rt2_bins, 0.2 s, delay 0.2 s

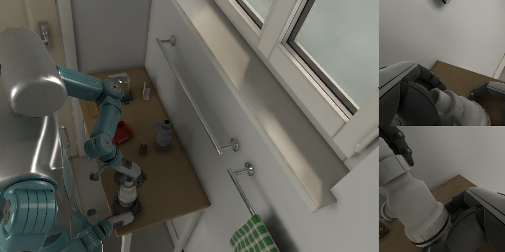R 337 -59 780, 35 88 -31, 93 -37 0, 51, tips 15 12 124, 21 78 125, 4 79 125. L 339 -53 904, 0 -1 -100, -95 30 0, 58, tips 16 -10 124, 21 -83 125, 4 -83 126. Base. Camera 184 -605 1949, 34 56 -76, 93 -31 19

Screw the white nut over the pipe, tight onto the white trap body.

0 128 128 128 128 128 128 158 127 127 129 128 128 128 129 129 129 128 128 128 128 128 122 135 128 129 128 128 130 128 128 130 128 128 128 128
